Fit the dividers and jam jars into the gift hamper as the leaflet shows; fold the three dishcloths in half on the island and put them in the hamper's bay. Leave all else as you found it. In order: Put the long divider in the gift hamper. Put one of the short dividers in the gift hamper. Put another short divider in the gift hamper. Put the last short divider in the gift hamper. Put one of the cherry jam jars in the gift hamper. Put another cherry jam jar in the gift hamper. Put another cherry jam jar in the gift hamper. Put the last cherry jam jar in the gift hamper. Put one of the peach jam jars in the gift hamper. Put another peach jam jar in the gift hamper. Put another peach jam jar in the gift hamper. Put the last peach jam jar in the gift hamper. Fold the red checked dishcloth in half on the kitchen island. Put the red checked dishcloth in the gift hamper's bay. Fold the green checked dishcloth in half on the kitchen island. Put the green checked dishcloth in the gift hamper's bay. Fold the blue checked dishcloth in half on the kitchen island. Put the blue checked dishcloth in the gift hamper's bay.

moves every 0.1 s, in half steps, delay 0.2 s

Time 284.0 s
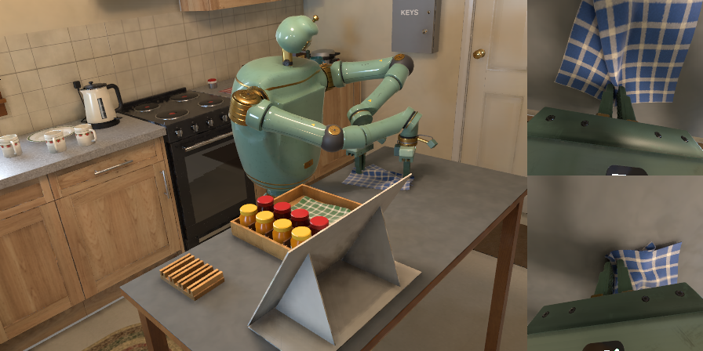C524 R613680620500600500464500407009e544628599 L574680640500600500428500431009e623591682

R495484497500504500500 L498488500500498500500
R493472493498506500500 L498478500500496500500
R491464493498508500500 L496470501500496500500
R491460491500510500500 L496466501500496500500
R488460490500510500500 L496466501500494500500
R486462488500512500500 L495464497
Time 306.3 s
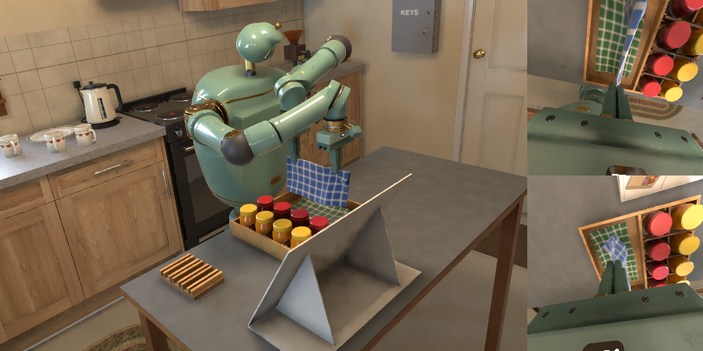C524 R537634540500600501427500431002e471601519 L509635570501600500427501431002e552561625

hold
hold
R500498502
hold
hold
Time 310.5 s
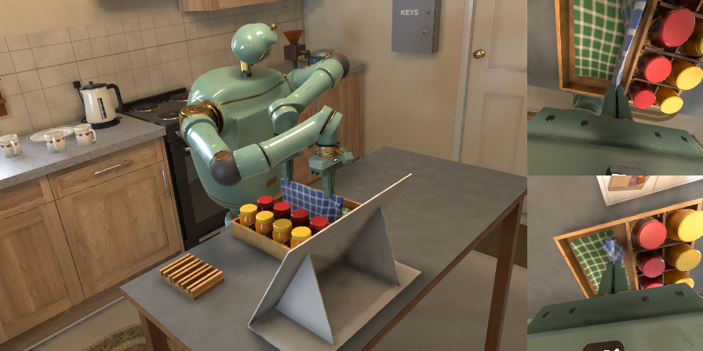C524 R533650535500600500427500431002e466614516 L505651565500600500427500431002e552573616

R513514516 L513514516
R513514516 L512514514
R514514514 L512514514
R514514514 L514514514
R514514514 L514514514
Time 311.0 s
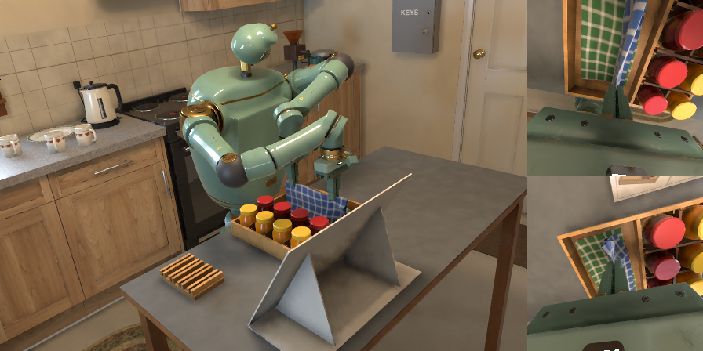C524 R536654539500600500427500431002e470616518 L509655569500600500428500431002e556574618

R512514514 L512516514
R512514514 L512516514
R512514514 L514514514
R514514514 L514514514
R514514514 L512514514
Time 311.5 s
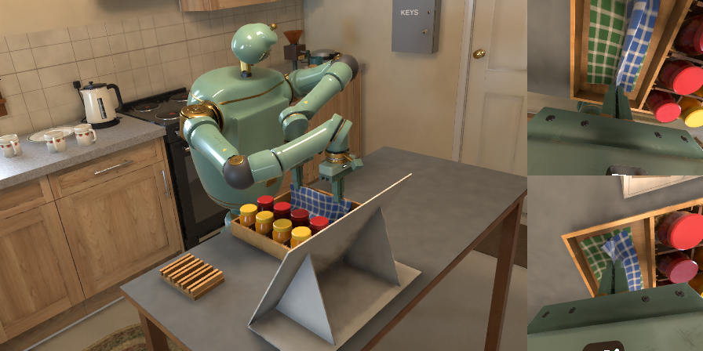C524 R540658542500600500427500431002e473619521 L513659572500600500427500431002e559576620

R512516512e512520512 L512516514
R512516514 L512516514
R512516514 L512516514
R512514514 L512514514
R512516512 L512516514
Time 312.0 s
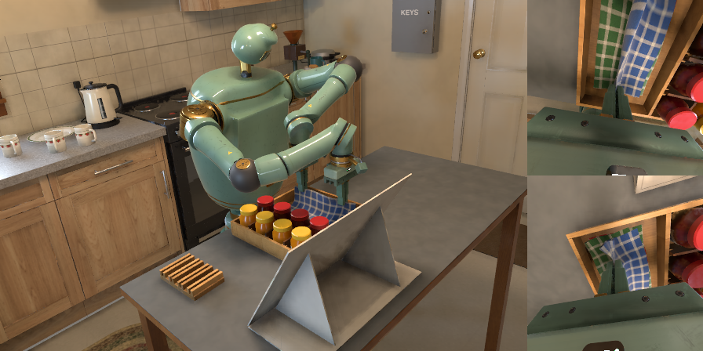C524 R544662546500600500427500431002e477623524 L516663576500600500427500431002e563578622

R512516512 L512516512
R512516512 L512516512
R512516512 L512516512
R512518512 L512518512
R510516513 L512516512
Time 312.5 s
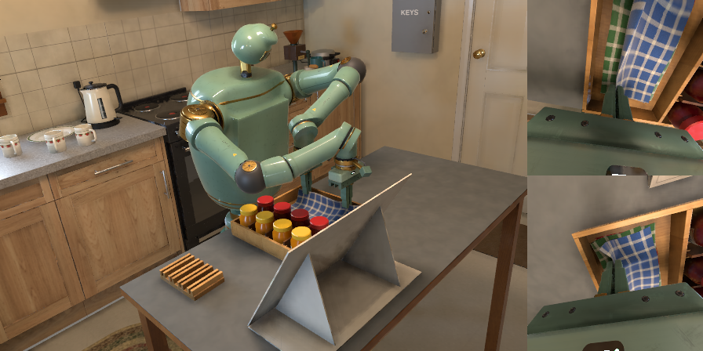C524 R547667549500600500427500431002e480626527 L520668579500600500427500431002e566580624

R507512509 L510512511
R505508507 L505508507
hold
R500500502
hold
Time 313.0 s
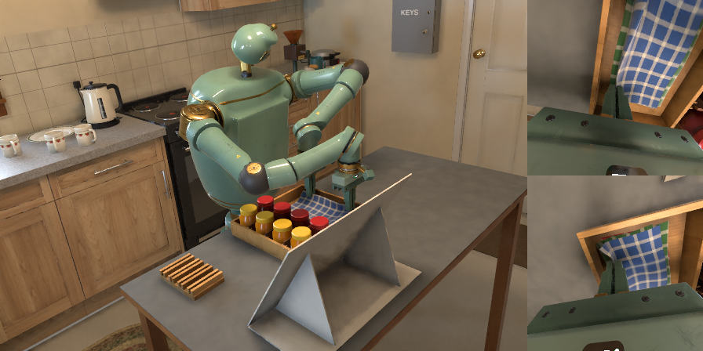C524 R550670551500600500427500431002e482628529 L522671581500600500427500431002e568582625

hold
R500496500500500500518 L500496500500500500518
R500492500 L500494500
R498488500 L498490500
R498486500 L498486500
R498480498 L498480500
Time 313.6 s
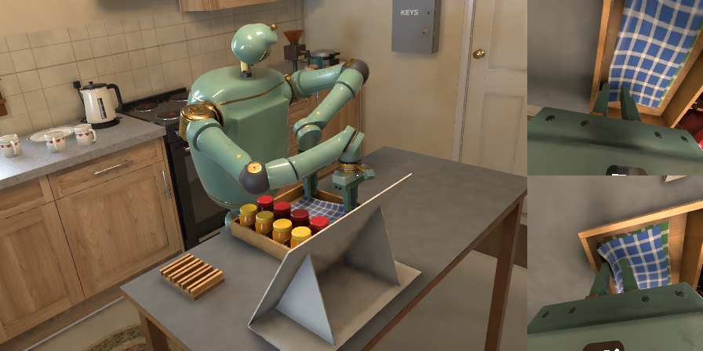C524 R550669551500600500427500431020e482627529 L522670581500600500427500431020e568581626

R498478498 L496478501
R498480500 L498480498
R498484500 L498484498
R498488500 L498488500
R498492500 L498492500
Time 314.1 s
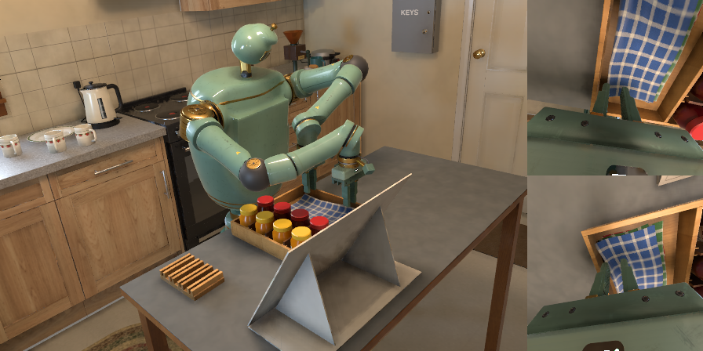C524 R549664551500600500427500431020e482624528 L522665581500600500427500431020e568578627

hold
hold
hold
R498486500500500500540 L501490506500500500540
R496472503500500500540 L504478512500500500540
R492454503500500500540 L505460517500500500540
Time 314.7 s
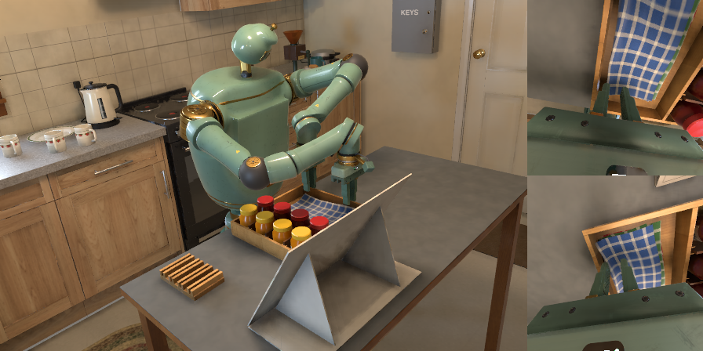C524 R549663551500600500427500431026e482622527 L522664581500600500427500431020e568577627

R488442504500500500540 L506448523500500500540
R484436502500500500540 L508444529500500500538
R481438505500500500511 L509446533
R471442510 L512452537
R461448512 L513458543
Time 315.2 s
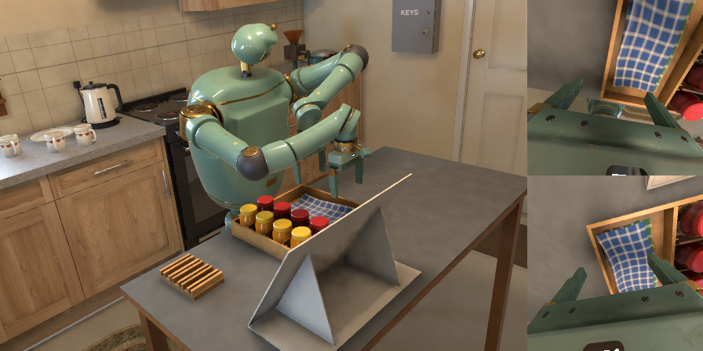C524 R546650551501600500427500431110e481611524 L524653586500600499427499431110e570568635

R454454515 L513462549
R450456516e473466482 L514464552
R448458518e473468484 L516468554
R448458518 L516470554
R446458516 L516468554
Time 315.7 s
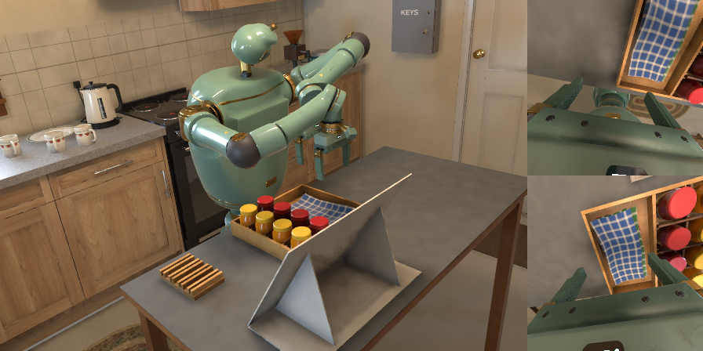C524 R536637555501600500427500431110e474601519 L528642598500600499427499431110e574561649

R446458516 L514468554
R446458516 L514468554
R450460518 L514470552
R460468514 L513476543
R473478508 L508484529
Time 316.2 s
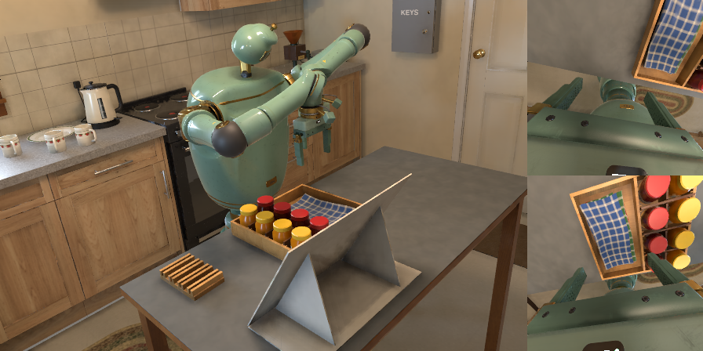C524 R522626559501600500427500431110e466590516 L532634612500600499427499431110e577557666

R486490504 L504492514
R494496501
hold
hold
hold
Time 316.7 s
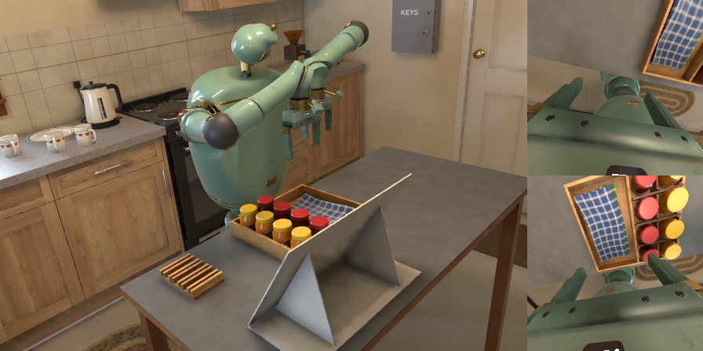C524 R517623561500600500427500431110e463587516 L534631617500600500427500431110e578556671

hold
hold
hold
hold
hold
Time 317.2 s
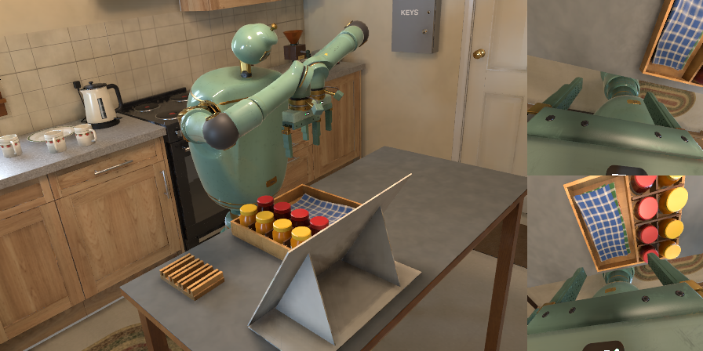C524 R517623561500600500427500431110e463587516 L534631617500600500427500431110e578556671

hold
hold
hold
hold
hold
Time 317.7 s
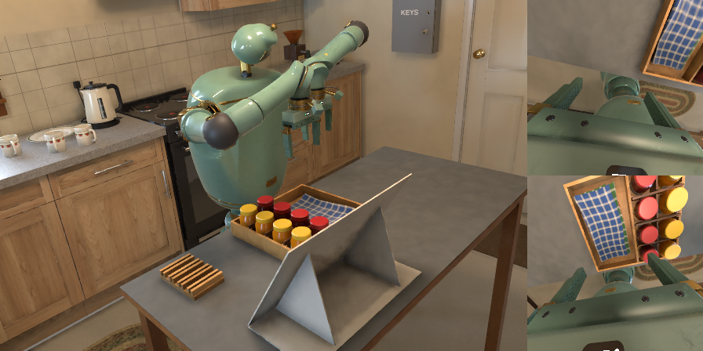C524 R517623561500600500427500431110e463587516 L534631617500600500427500431110e578556671

done
